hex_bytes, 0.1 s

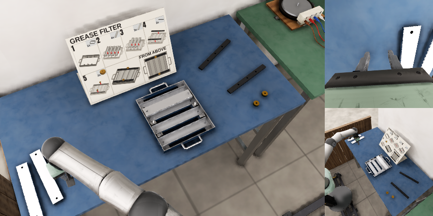R -298 1073 347, 0 100 0, -84 0 -54, 47. Base. Camera 1113, 3 86 51, 100 -3 0

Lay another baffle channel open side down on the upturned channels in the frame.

80080080080080080091F80291E800
